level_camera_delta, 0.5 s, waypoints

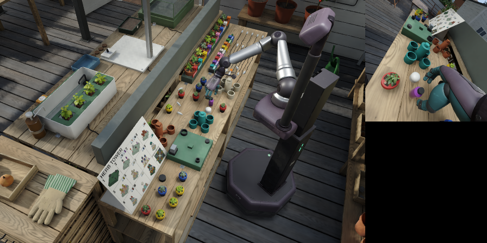R 232 1373 1425, 0 100 0, -70 0 -72, 52, tips 15 13 124, 23 80 126, 6 80 125, -10 40 66, -21 39 60. Base. Camera 1461, 2 75 66, 100 -3 0

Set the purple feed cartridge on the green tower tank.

R499543499500500500482t500509500i500489500m500491500r500500499l500500500
